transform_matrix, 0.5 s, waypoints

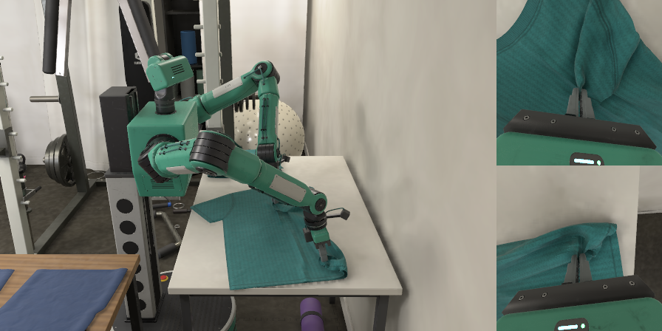R 610 -411 831, 22 3 -97, 12 -99 -1, 3. L 466 -34 840, 15 10 -98, 54 -84 0, 4. Base. Camera 422 -1610 1657, -4 92 -39, 100 3 -2
right matrix: 0.968 0.119 0.220 0.610 0.114 -0.993 0.032 -0.411 0.223 -0.006 -0.975 0.831; gripper: 0.003
left matrix: 0.829 0.539 0.149 0.466 0.530 -0.842 0.099 -0.034 0.178 -0.003 -0.984 0.840; gripper: 0.004
base: 0.000 0.000 0.000

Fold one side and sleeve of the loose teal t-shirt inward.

right matrix: 0.968 0.120 0.221 0.608 0.115 -0.993 0.032 -0.410 0.223 -0.006 -0.975 0.827; gripper: 0.001
left matrix: 0.829 0.540 0.148 0.459 0.530 -0.842 0.100 -0.032 0.178 -0.004 -0.984 0.830; gripper: 0.001
